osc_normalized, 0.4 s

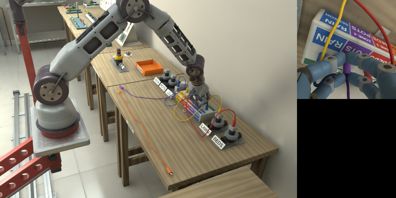R 937 -38 930, 36 19 -91, -49 87 -1, 0, tips 18 -7 145, 18 6 145, -18 9 146, -18 -9 146. Base. Camera 240 -952 1602, 35 78 -51, 92 -40 2

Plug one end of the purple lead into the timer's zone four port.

[-0.154, -0.044, 0.353, -0.013, 0.042, 0.003, 0.71, 0.000, -0.041, 0.005, 0.000, 0.048, 0.008, 0.000, 0.058, 0.011, 0.000, -0.065, 0.008, 0.000, 0.000, 0.000]
